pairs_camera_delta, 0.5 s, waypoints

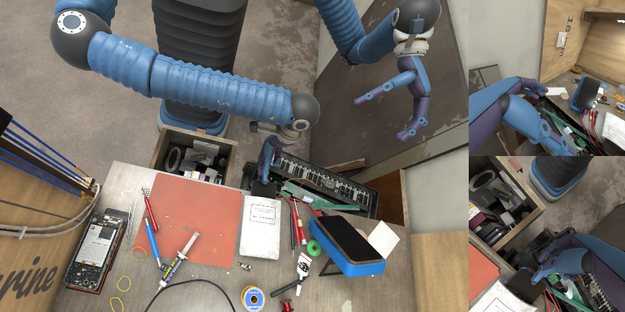R 88 59 710, -21 92 33, -3 -34 94, 28, tips 15 20 144, 23 63 142, 6 63 142, -9 31 70. L 356 -91 589, -59 75 31, -77 -63 6, 116, tips 15 27 139, 23 -111 142, 6 -111 142, -11 -111 137. Camera 669, 16 -36 -92

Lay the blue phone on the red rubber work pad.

R: position x=+1 y=-3 z=-8 rotation rx=+0.1 ry=+0.0 rz=+0.0 grip=+1 index index_x=+0 index_y=+0 index_z=+0 middle middle_x=+0 middle_y=+0 middle_z=+0 ring ring_x=+0 ring_y=+0 ring_z=+0 | L: position x=+0 y=+0 z=+0 rotation rx=-0.1 ry=+0.0 rz=+0.0
